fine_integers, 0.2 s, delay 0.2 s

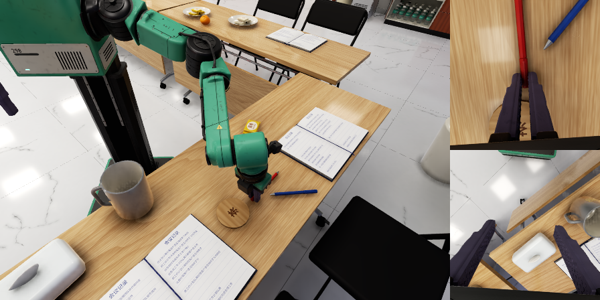R 390 5 1052, 0 0 -100, 0 100 0, 80. L 422 549 764, -15 15 -98, 69 72 0, 8. Camera 788 441 1337, -69 4 -72, 5 100 1
39045,548,105166,13,-31396,17,8000,42171,54875,76429,-10965,-27323,-1232,835

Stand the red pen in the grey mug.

39063,562,105157,15,-31403,0,8000,42281,51878,82857,-11641,-28020,-305,0
